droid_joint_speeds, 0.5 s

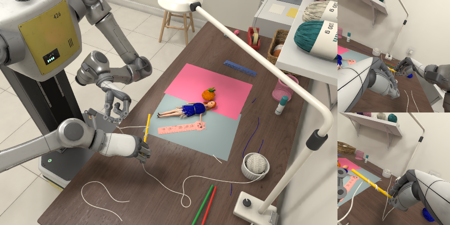R joints 46 72 -63 128 21 -40 82, 620 -187 127, 24 34 -91, 92 23 33, 3, tips 17 41 134, 25 60 135, 6 61 135, -11 56 132. L joints 37 9 -64 128 -15 -89 123, 491 -153 169, 29 -81 -50, -94 -34 0, 0, tips 19 -46 122, 20 -56 122, 7 -48 68, -11 -47 60. Torso joints 606. Camera 904 -530 833, -31 58 -76, 88 48 0

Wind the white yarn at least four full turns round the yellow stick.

[0.00, 0.00, 0.00, 0.01, 0.00, 0.00, 0.00, 1.00, 0.000, 0.000, 0.000, 0.000, 0.000, 0.000, 0.000, 0.000, 0.000, 0.000, 0.000, 0.000, 0.40, 0.11, 0.19, -0.05, 0.41, -0.07, 0.13, 1.00, 0.000, 0.000, 0.000, 0.000, 0.000, 0.000, 0.000, 0.000, 0.000, 0.000, 0.000, 0.000, 0.000]
